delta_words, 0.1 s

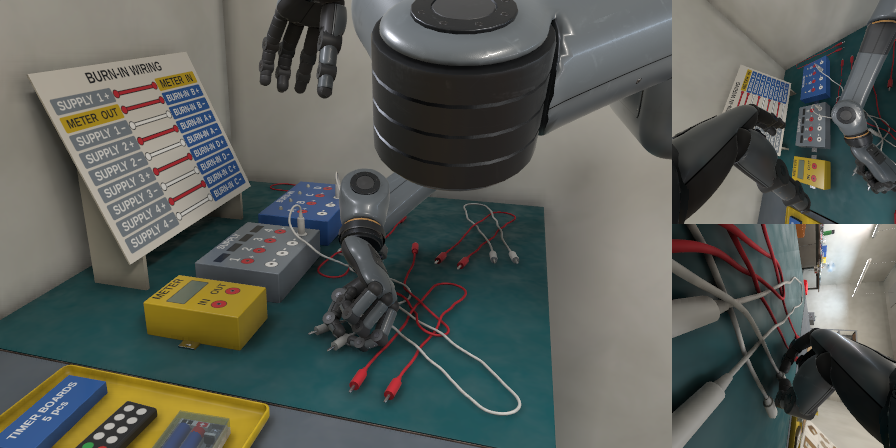R 6 416 675, -56 69 -45, 62 -1 -78, 0, tips 16 34 108, 25 55 108, 6 44 66, -13 41 58. L -35 91 725, -16 98 -14, 38 -7 -92, 96, tips 17 13 122, 29 -106 123, 6 -107 125, -18 -107 121. Base. Camera 424, 0 35 94, 100 0 0

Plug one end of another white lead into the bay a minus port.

R left 2 up 4 away 3 tipaway 0 open 1t503515492i499486492m500501498r500500500 L left 1 down 1 away 1 tipaway 0 B500500500
